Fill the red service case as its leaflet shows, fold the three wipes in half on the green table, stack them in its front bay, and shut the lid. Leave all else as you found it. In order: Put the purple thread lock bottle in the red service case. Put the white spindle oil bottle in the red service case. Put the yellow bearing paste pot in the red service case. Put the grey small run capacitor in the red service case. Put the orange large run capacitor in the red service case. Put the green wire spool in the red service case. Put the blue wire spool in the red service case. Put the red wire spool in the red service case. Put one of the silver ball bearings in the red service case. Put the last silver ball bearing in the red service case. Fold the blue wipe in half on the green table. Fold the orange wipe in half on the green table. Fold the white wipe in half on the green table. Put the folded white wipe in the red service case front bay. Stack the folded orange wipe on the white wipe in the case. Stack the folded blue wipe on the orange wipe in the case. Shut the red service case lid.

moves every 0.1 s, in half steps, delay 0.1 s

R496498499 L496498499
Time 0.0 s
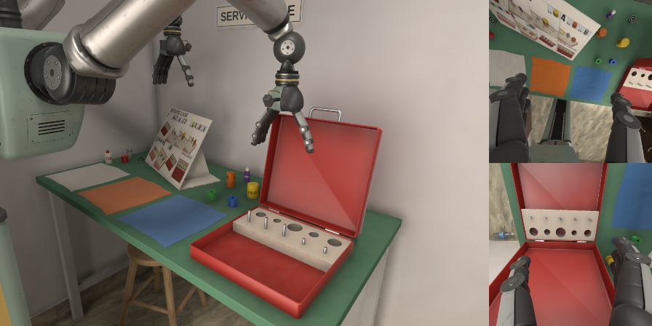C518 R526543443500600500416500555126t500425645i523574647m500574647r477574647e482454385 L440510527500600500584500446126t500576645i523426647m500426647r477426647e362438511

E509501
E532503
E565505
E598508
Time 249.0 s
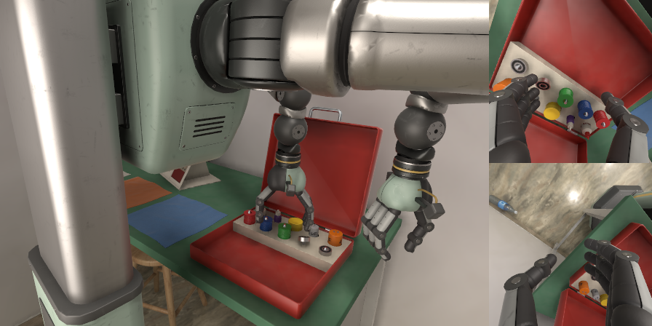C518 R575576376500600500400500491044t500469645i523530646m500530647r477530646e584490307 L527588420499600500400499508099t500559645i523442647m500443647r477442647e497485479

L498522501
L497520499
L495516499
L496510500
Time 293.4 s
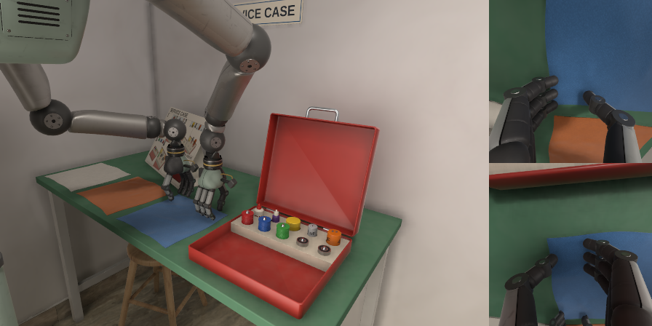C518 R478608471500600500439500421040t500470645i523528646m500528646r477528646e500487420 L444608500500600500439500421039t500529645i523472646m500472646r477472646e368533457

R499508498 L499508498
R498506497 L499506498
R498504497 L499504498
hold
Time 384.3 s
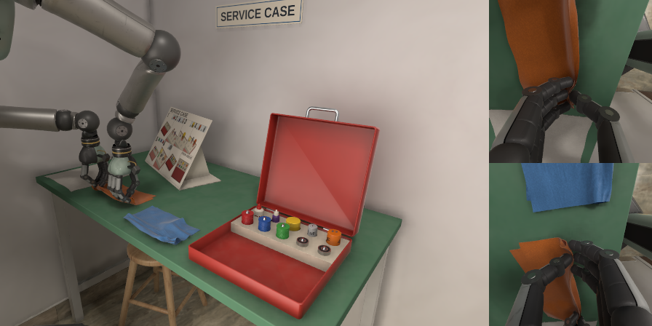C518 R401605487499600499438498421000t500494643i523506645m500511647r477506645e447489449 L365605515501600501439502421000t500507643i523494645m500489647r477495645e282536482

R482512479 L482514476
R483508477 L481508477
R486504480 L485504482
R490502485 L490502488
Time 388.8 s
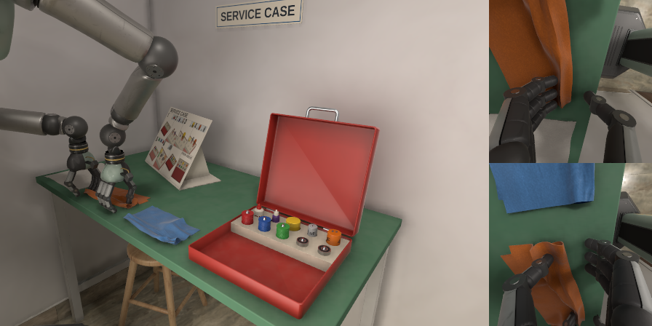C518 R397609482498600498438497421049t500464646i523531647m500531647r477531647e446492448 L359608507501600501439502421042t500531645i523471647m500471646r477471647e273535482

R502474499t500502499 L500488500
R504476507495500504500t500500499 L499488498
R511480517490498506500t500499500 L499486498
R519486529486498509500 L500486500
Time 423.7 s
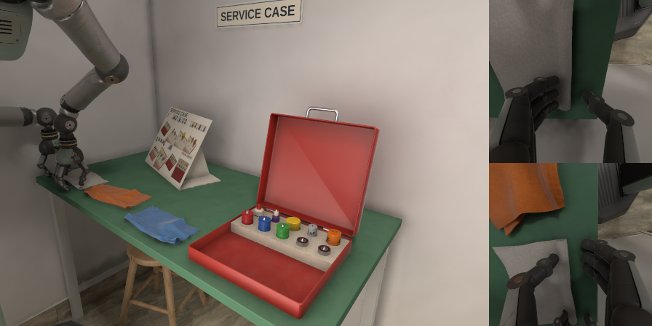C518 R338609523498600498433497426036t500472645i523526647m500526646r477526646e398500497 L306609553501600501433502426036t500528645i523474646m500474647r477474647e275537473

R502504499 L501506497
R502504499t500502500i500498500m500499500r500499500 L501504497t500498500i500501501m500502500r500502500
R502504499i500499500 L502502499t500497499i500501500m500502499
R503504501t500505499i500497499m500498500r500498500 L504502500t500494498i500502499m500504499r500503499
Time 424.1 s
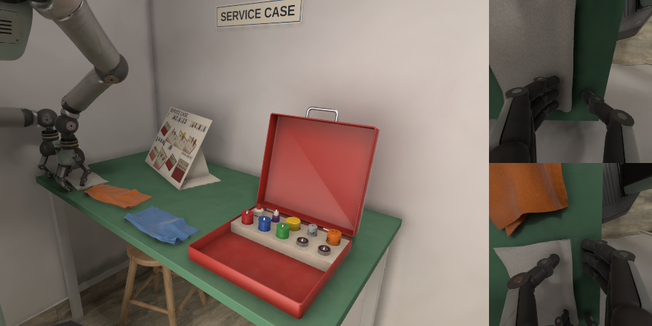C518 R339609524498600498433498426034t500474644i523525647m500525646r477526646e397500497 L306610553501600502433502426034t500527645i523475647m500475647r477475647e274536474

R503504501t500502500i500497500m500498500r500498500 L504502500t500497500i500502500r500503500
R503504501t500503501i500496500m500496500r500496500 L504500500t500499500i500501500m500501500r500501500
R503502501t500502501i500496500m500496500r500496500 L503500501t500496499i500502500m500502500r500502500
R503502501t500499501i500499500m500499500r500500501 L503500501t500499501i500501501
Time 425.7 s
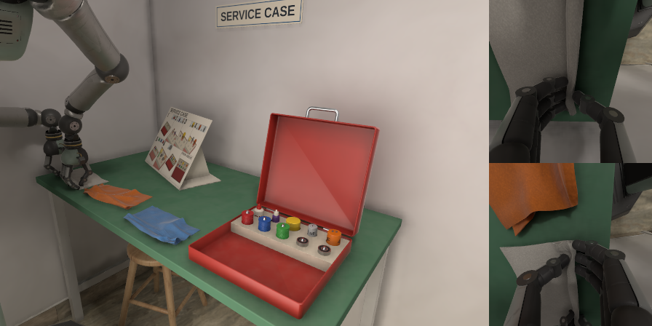C518 R341610526498600498433497426006t500490642i523512645m500514645r477512645e397500497 L309610555501600501433502426008t500511643i523488645m500486646r477488645e275536476

Rm500497500r500499500 Lt500497499i500501500
Rt500501500 L501500497t500499500i500500501m500503500r500500501
Rt500498502i500500501m500499501r500500501 Lt500501500i500499501r500499501
Rt500497502i500501501m500500501r500501501
Rt500496502 Lt500501501m500502500
Li500499501
Rt500496502 Lt500501501i500498501r500498501
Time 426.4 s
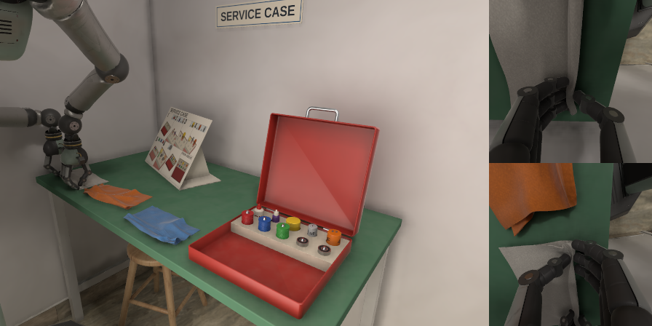C518 R341610526498600498433497426003t500491642i523511646m500512646r477511646e398500497 L308610555501600501433502426009t500513644i523489646m500486646r477489646e275536476

Rm500501501
Ri500501501
Rt500499501i500499500m500499500 Lt500497499i500501500m500503500r500501500
R504500500t500502499i500498499m500498499r500498499 L502500499t500494497i500502499m500504499r500502499
R505500502t500504499i500497499m500497499r500497499 L503500501t500492497i500503499m500505499r500503499
R505500502i500497499 L505500502
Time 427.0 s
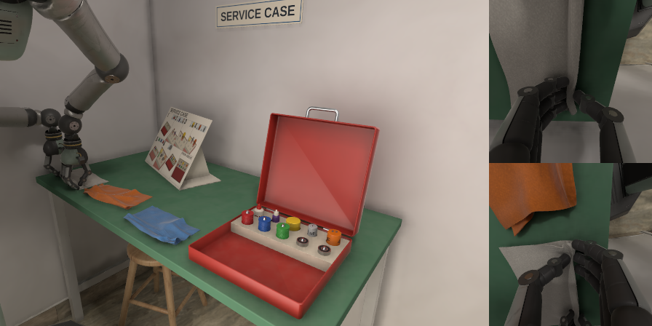C518 R341610526498600498433497426003t500491643i523511646m500511646r477511646e398499497 L308610555501600501433502426008t500513644i523489646m500486646r477489646e275536476

Lm500505499
Rm500497499r500498500 L502498499
Li500501500r500501500
R502500499i500499500m500496499
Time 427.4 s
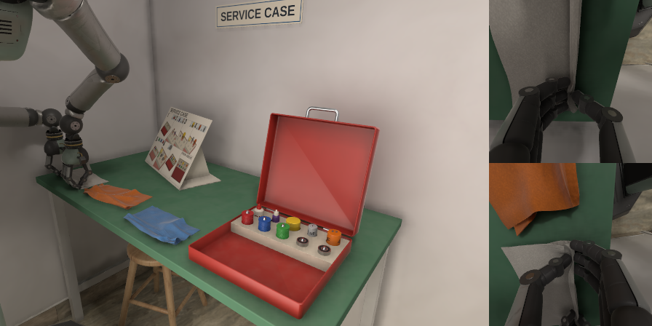C518 R341610526498600498433497426001t500493642i523508645m500511646r477509645e398499497 L309610556501600501433502426001t500508643i523491645m500490646r477491645e275536477

Rt500502499 Lt500497499i500502500m500503499r500502500
hold
Ri500499500r500498500
Lt500496499m500504499
hold
Rt500503499i500499500 Li500501500r500501500
Le506500493
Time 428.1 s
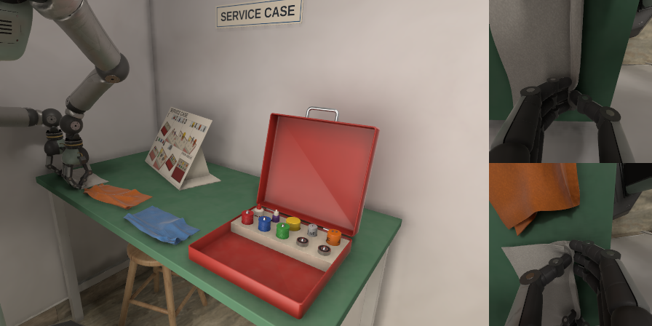C518 R341610526498600498433497426001t500493642i523508645m500511646r477508646e398499497 L309610556501600501433502426000t500507643i523492645m500489646r477493645e275536477

Lm500505499e513500484
Rm500495499 Li500502500r500501500
Le510500487
Lt500495498
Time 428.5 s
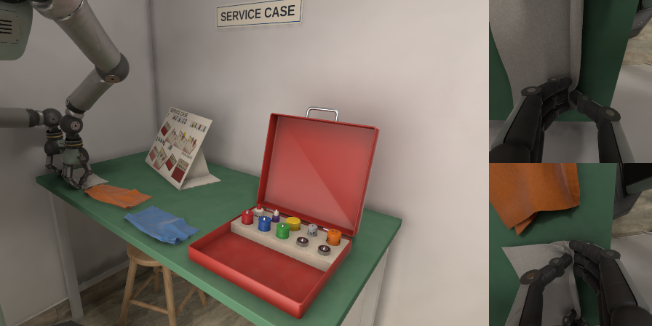C518 R341610526498600498433497426000t500493642i523507645m500511646r477508646e398499497 L309610556501600501433502426000t500507643i523493646m500490646r477494645e277537474

Ri500499500r500498499 Li500501499e512502488
R504498498 L501498497
R504496498 L503496497502500499500r500501500
R502492499 L502492499i500501500
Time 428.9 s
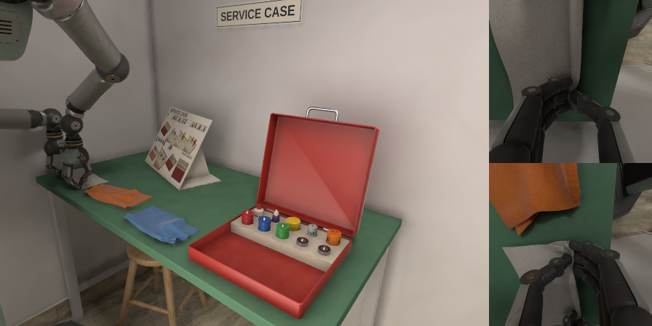C518 R342610526498600498433497426000t500493642i523507645m500511646r477508646e398499497 L309610556501600501433502426000t500507643i523494645m500490646r477494645e279537471

R500488500 L503488501500500500500
R503484501 L503484501m500506498
R505478502 L505478502
R508472503i500499500 L506474504
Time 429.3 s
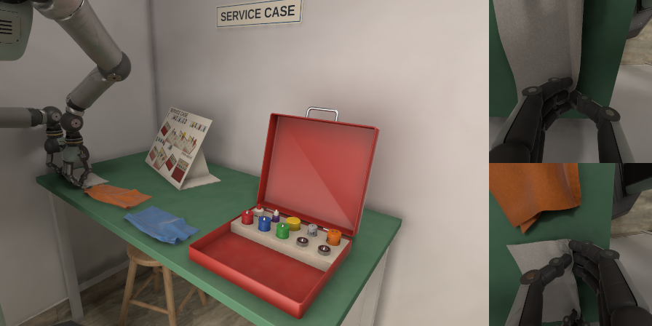C518 R342606527498600498433497426000t500493642i523506645m500511646r477507645e400498498 L310607557501600501433502426000t500507643i523494645m500490646r477495645e280537471

R509468507 L509468507502500499500
R510466509 L510464509503500497500
R510462509 L511462510
R510460509 L513460510502500499500
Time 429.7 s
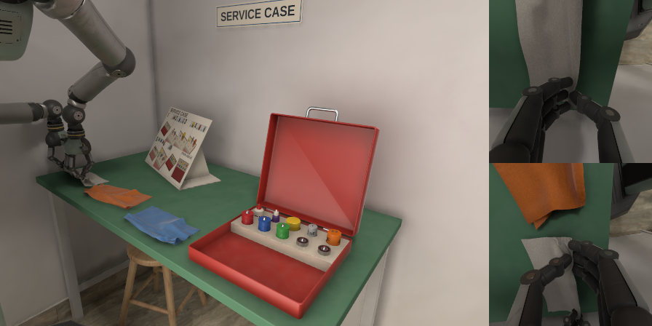C518 R344599529498600498433497426000t500493642i523506645m500511646r477507645e403494500 L312599559503600503433504426000t500507643i523494645m500490646r477495645e283537471

R513460510 L511460510502500499500
R514460511e514472511 L511458510504500498500
R513462510 L510460509
R513460510 L512460508503502497500
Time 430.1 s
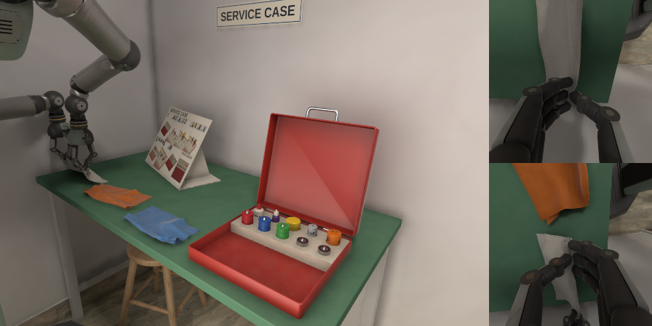C518 R347590532498600498433497426000t500493642i523505645m500511646r477507645e407489502 L314591562504600505433506426000t500507643i523494645m500490646r477495645e286536473

R510460509498500501500 L513462510
R511460510 L511460510502500499500
R513462510e513472510 L511460510502500499500
R513462510e511460515 L512462508503500497500
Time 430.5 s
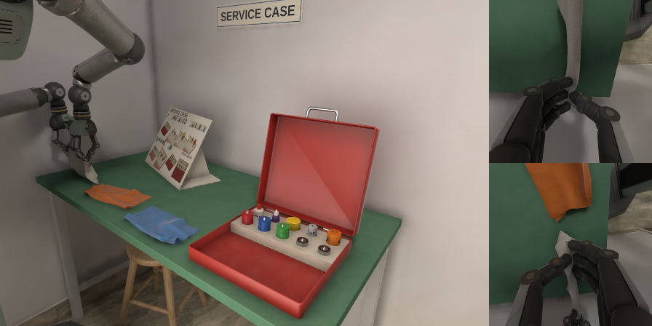C518 R349583534498600497433497426000t500493642i523505645m500511646r477507645e409485503 L316583564505600506432508427000t500507643i523494645m500490646r477495645e289536474

R516464506e514462511 L515466504
R525470502500498500500e522468506 L519470498502496499500
R534478498500494500500e529466502 L526478489502492499500
R541486493500490500500e531464502 L531486482502490499500
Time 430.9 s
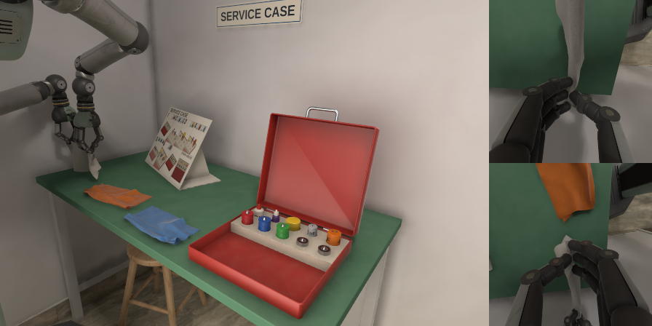C518 R353576536498600497434497425000t500493642i523505645m500511646r477507645e413477505 L320577565507599508434510426000t500507643i523494645m500490646r477495645e292536475

R546490491500488500500e537476495 L535490476500488500500
R548492490500488500500 L535490474500488500500
R548492490500488500500 L535490476502488499500
R546490491500488500500 L537492475502488499500
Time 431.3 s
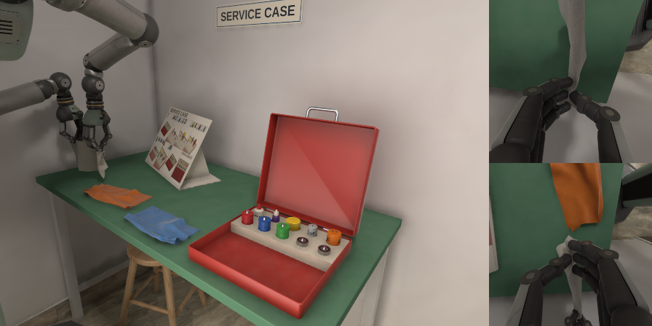C518 R363574534498600497441497420000t500493642i523505645m500511646r477507645e421472504 L327574560506599509441511420000t500507643i523494645m500490646r477495645e290536474

R548490490500488500500 L537492475500488500500
R548492490502488499500 L537492475500488500500
R545492489502488499500 L537492475502488499500
R546492491500488500500 L536492473502488499500
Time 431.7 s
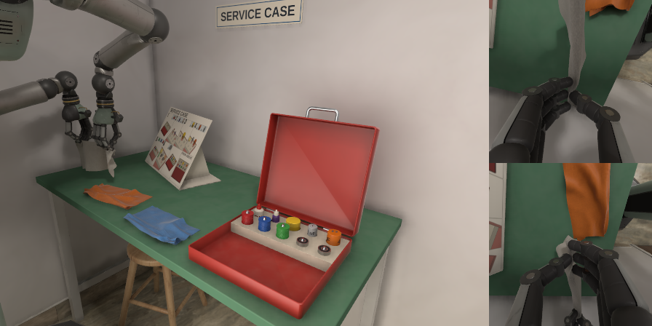C518 R375572532499600498449498414000t500493642i523505645m500511646r477507645e432468500 L337573555505599510450512414000t500507643i523494645m500490646r477495645e286537475

R546492491500488500500 L536492473501488497500
R544492490500488500500 L535492476499488498500
R544490492500488500500 L535490476500488500500
R546490491500488500500 L537490475500488500500
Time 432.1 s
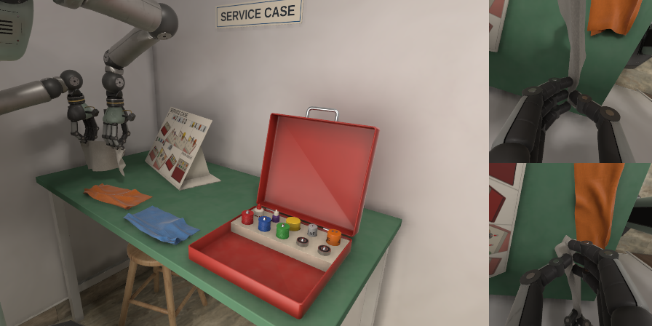C518 R385571531499600498458497410000t500493642i523505645m500511646r477507645e439465496 L345571549505599511458512410000t500507643i523494645m500490646r477495645e285537477

R544492492500488500500 L537492475502488499500
R544492492500488500500 L536492473502488499500
R544492490499488498500 L535492474499490498500
R542492491499490498500 L535492476499490498500
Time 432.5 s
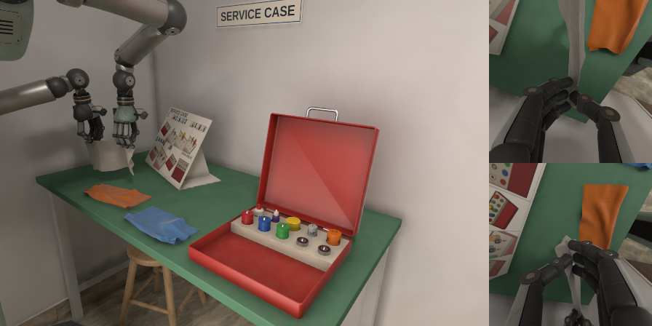C518 R394569530499600498465497406000t500493642i523505645m500511646r477507645e445463492 L352570545504599512465513407000t500507643i523494645m500490646r477495645e284537479

R540492491500490500500 L535492476502490499500
R533492495502492499500 L529494481502490499500
R523494497502494499500 L519494488500494500500
R512496497500496500500 L508496492
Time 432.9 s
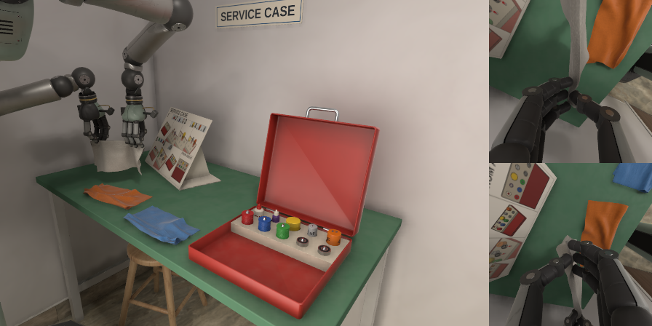C518 R402568528499600498472498404000t500493642i523505645m500511646r477507645e450461488 L360568540504599513472514405000t500507643i523494645m500490647r477495645e285536483

L502498495499498498500
hold
L497498499500500500500
hold
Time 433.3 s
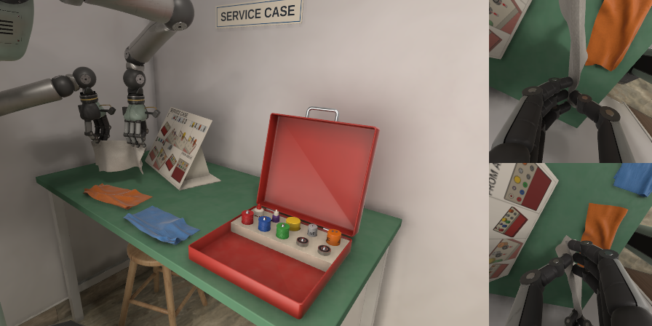C518 R403568528499600498473498404000t500493642i523505645m500511646r477507645e451460487 L361568540504599513474513404000t500507643i523494645m500490647r477495645e286536483

hold
L497500499
R497498499
hold
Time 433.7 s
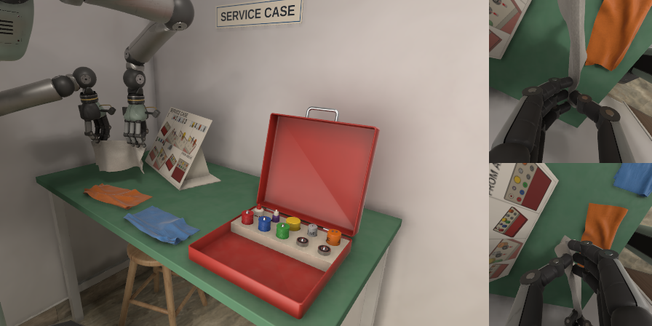C518 R403568528499600498473498404000t500493642i523505645m500511646r477507645e451460487 L360568540504599513473513405000t500507643i523494645m500490647r477495645e286536483

R497498499 L496498500
hold
hold
hold
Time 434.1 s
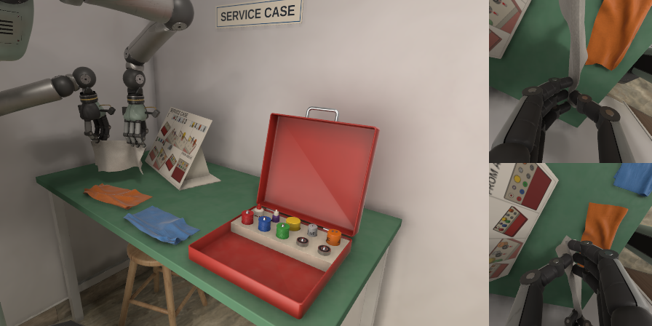C518 R403568528499600498473498404000t500493642i523505645m500511646r477507645e451460487 L360568540504599513473513405000t500507643i523494645m500490647r477495645e286536483

hold
hold
B500499500
B498494498
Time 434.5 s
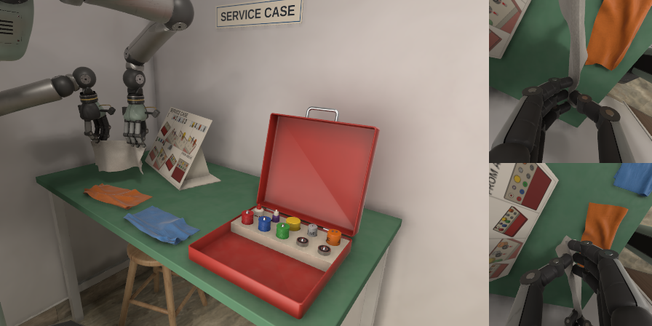C518 R403568528499600498473498404000t500493642i523505645m500511646r477507645e451460487 L360568540504599513473513405000t500507643i523494645m500490647r477495645e286536483

B496487495
B494480492
B491472489
B489465486
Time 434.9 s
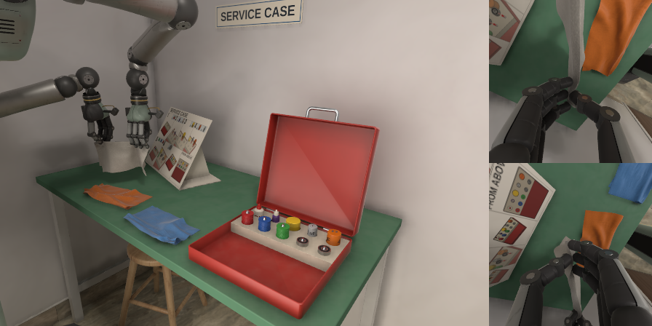C518 R411568521500600497470497405000t500493642i523505645m500511646r477507645e459460478 L369568534504599512471513405000t500507643i523494645m500490647r477495645e294536478

B487460484
B485455482
B484450480
B482445478
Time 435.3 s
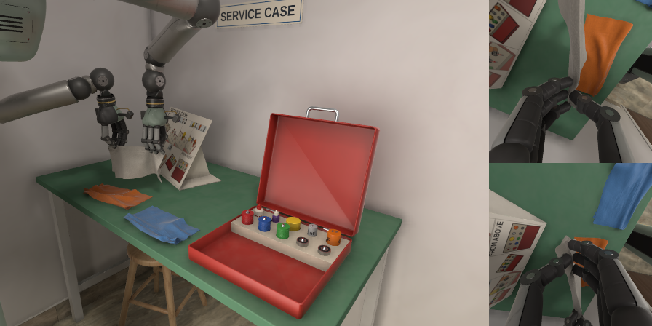C518 R428568505499600498466498406000t500493642i523505645m500511646r477507645e471460464 L387568520505599512467513407000t500507643i523494645m500490647r477495645e307536470

B481442477
B480438475
B479435474
B478434474
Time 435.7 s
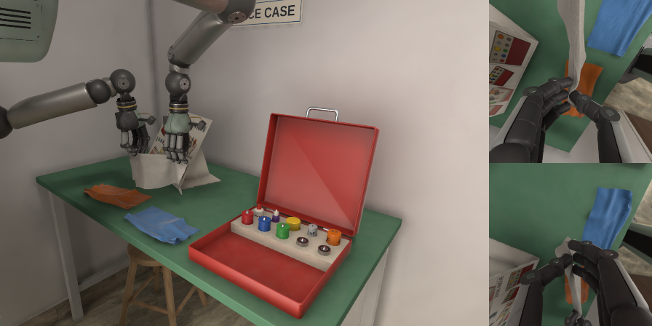C518 R454568479499600498459498409000t500493642i523505645m500511646r477507645e493460435 L414568497506599512460513409000t500507643i523494645m500490647r477495645e329536453

B478434474
B478433473
B478434474
B479436475
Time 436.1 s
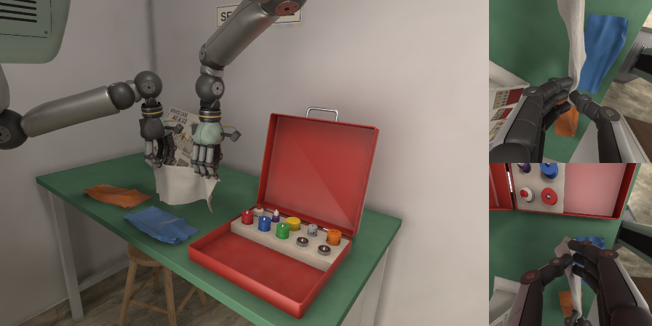C518 R483568443499600498451498413000t500493642i523505645m500511646r477507645e521460392 L445568464506599511452513413000t500507643i523494645m500490647r477495645e360536426

B480438475
B480440476
B482444478
B483449479
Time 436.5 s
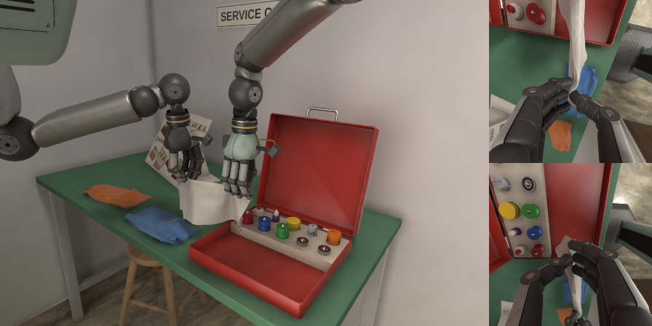C518 R505568412499600498445498417000t500493642i523505645m500511646r477507645e538460359 L468568436507599511445513417000t500507643i523494645m500490647r477495645e380536405

B485454481
B487459484
B489466487
B491471488
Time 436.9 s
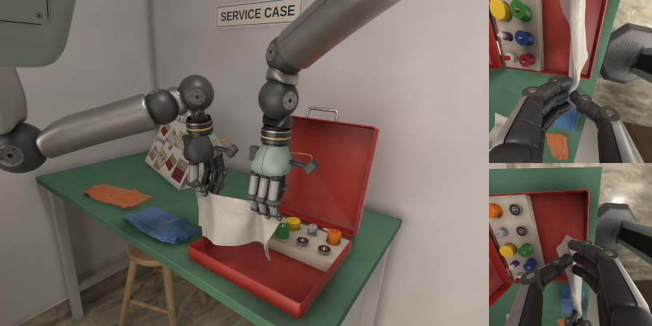C518 R516568392498600498441498419000t500493642i523505645m500511646r477507645e546460340 L481568418508599511442513420000t500507643i523494645m500490647r477495645e390536392

B493478491
B496485494
B498493497
hold
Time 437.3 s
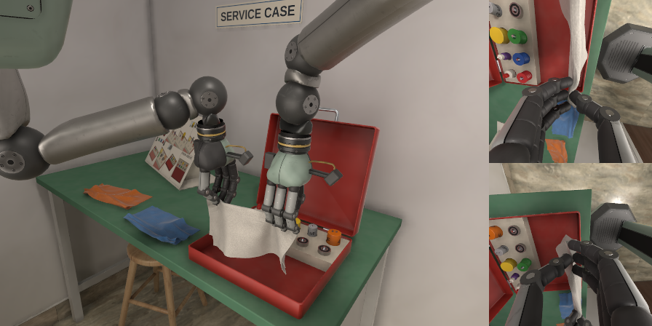C518 R522568381498600498439498421000t500493642i523505645m500511646r477507645e551460327 L487568408508599511440513421000t500507643i523494645m500490647r477495645e397536383

hold
hold
hold
hold
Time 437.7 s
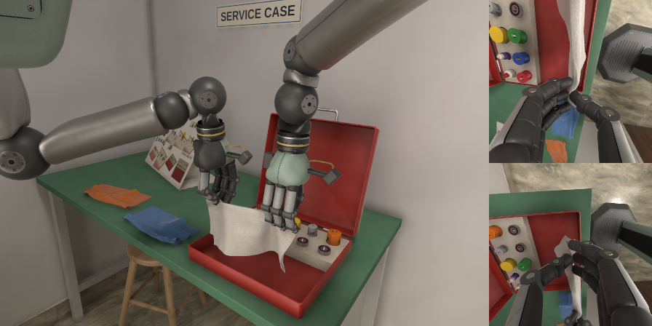C518 R522568382499600498439498421000t500493642i523505645m500511646r477507645e551460326 L487568409508599510440513421000t500507643i523494645m500490647r477495645e397536383

hold
hold
hold
hold
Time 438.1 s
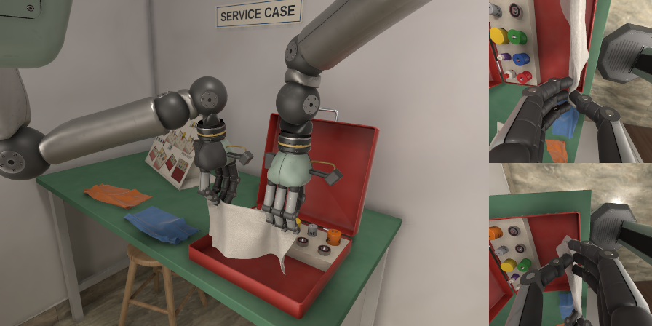C518 R522568382499600498439498421000t500493642i523505645m500511646r477507645e551460326 L487568408508599510440513421000t500507643i523494645m500490647r477495645e397536383

hold
hold
hold
hold
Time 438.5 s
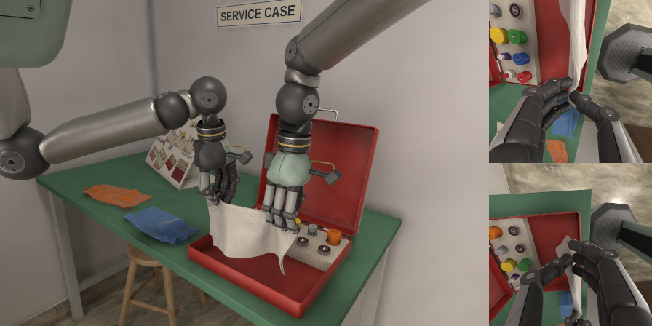C518 R522568382499600498439498421000t500493642i523505645m500511646r477507645e551460326 L487568409508599510440513421000t500507643i523494645m500490647r477495645e397536383

hold
hold
hold
hold
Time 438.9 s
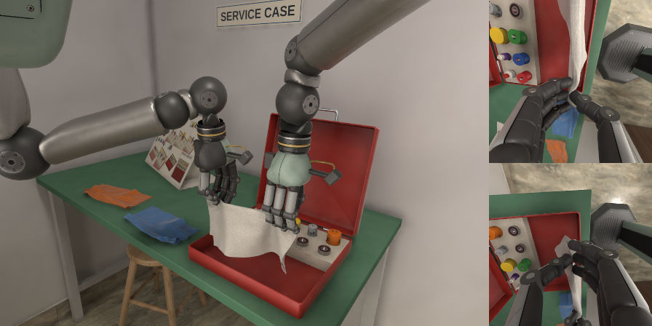C518 R522568382499600498439498421000t500493642i523505645m500511646r477507645e551460326 L487568409508599510440513421000t500507643i523494645m500490647r477495645e397536383

hold
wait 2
R494498494 L494500494
R489500489 L489500489
R481502482 L481502482
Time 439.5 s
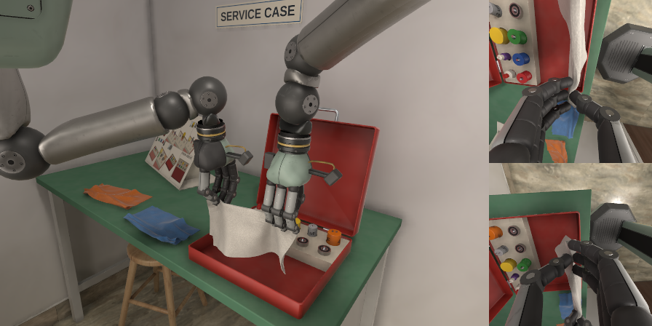C518 R522568381499600498439498421000t500493642i523505645m500511646r477507645e552461325 L487568408508599510440513421000t500507643i523494645m500490647r477495645e396536383

R476502476 L476502476
R472502472 L473502473
R470504471 L470504471
R472504469 L470506471
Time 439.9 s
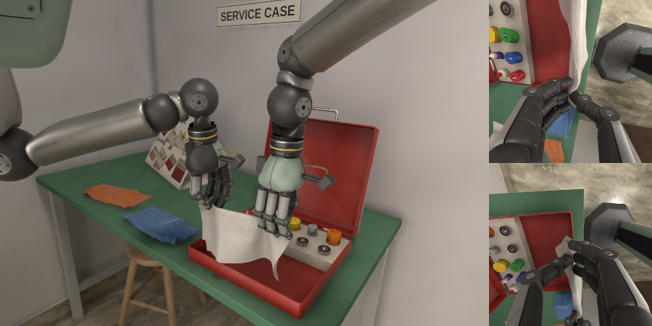C518 R517568377499600498439498421000t500493642i523505645m500511646r477507645e552462324 L482569403508599510440513421000t500507643i523494645m500490647r477495645e392537382

R472506469 L470506471
R472508469 L472506472
R474510472 L473510473499500501500
R477514475 L476516476
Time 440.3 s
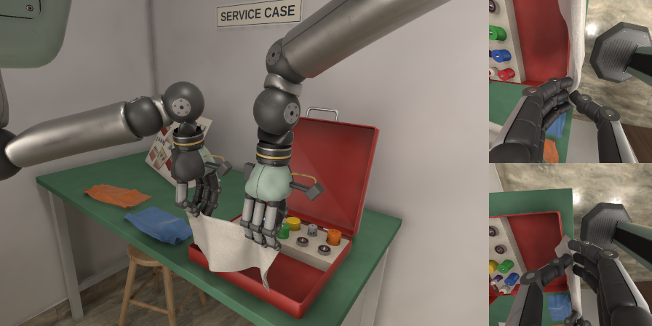C518 R511570369499600498439498421000t500493642i523505645m500511646r477507645e553464321 L476571396508599510440513421000t500507643i523494645m500490647r477495645e383536381

R481520479 L480520480499500501500
R487524485 L486524486496500501500
R493528490 L491528492494500503500
R499532496 L496532499
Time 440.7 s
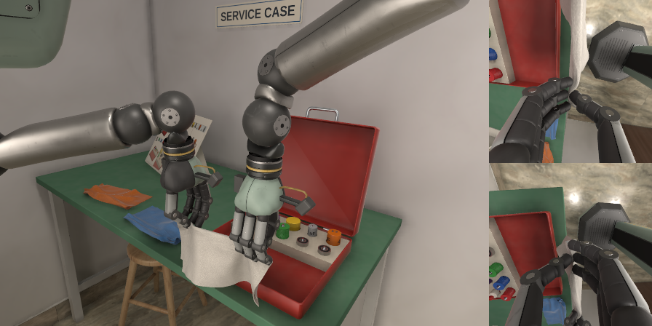C518 R508575366499600498439498421000t500493642i523505645m500511646r477507645e552467321 L472575393507599509440511421000t500507643i523494645m500490647r477495645e380536380

R501532501 L500532503497500503500
R506530506e494510509 L503530508496500504500
R507526510t500503499e493510510 L509526511
R511522514e493510510 L510522515499500501500
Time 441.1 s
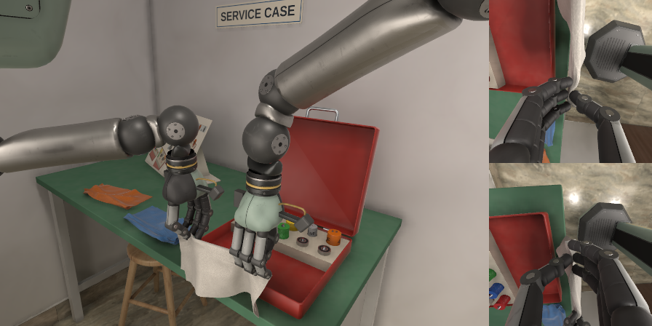C518 R508583366499600498439498421000t500493642i523505645m500511646r477507645e551472322 L473583394504600505439507421000t500507643i523494645m500490647r477495645e382536378

R513520518 L511520520499500501500
R514518520 L513520521497500500500
R516516521 L514518523499500501500
R517516520 L516516521499500501500
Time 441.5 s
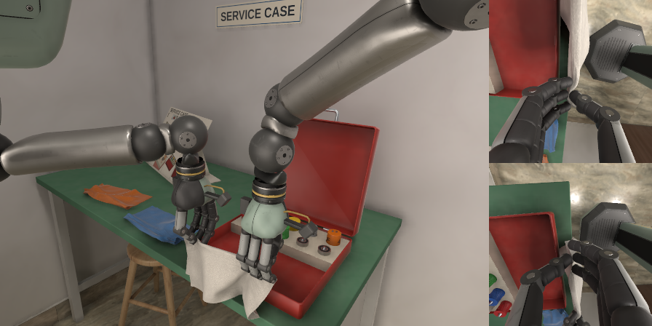C518 R511587371498600498439497421000t500493642i523505645m500511646r477507645e549474324 L476588398503600503439505421000t500507643i523494645m500490647r477495645e386537377

R517516520 L514516523
R516516521 L514516523499500501500
R516516521 L514516523
R516514521 L514514523
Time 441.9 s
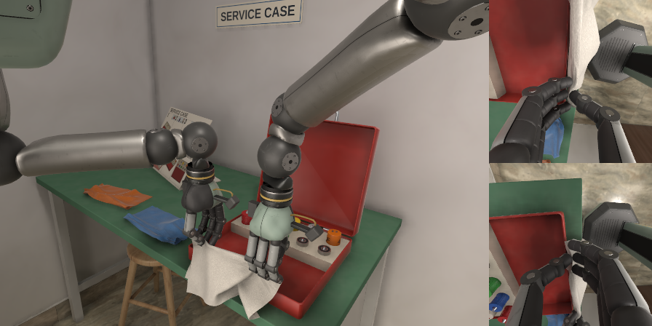C518 R515591375498600498439497421000t500493642i523505645m500511646r477507645e548475326 L480591402502600502439503421000t500507643i523494645m500490646r477495645e391537377

R516512521 L516514524500500500500
R516512521 L516512524
R516512521 L514512523
R516510521501498499500 L514510523500500500500
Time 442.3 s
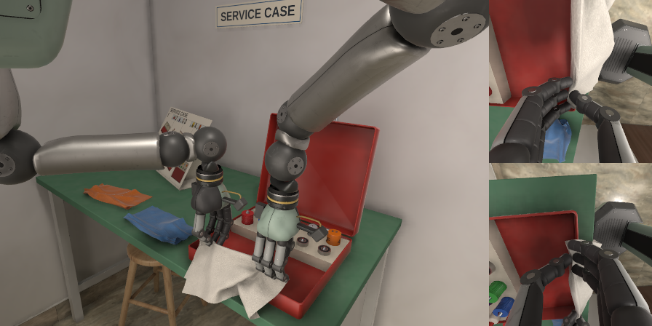C518 R519594380498600498439497421000t500493642i523505645m500511646r477508645e546477329 L483595408501600502439502421000t500507643i523494645m500490646r477495645e396537379

R516508518 L513510518
R510506513 L510506513
R506504508 L504504510
hold
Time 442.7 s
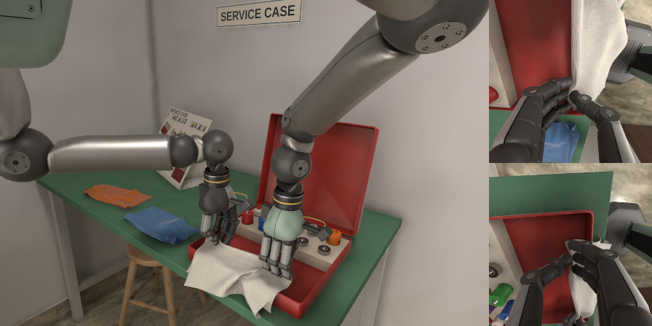C518 R522597384499600498439498420000t500493642i523505645m500511646r477508645e544478332 L487597412501600502439502421000t500507643i523494645m500490646r477495645e400536381

hold
hold
hold
hold
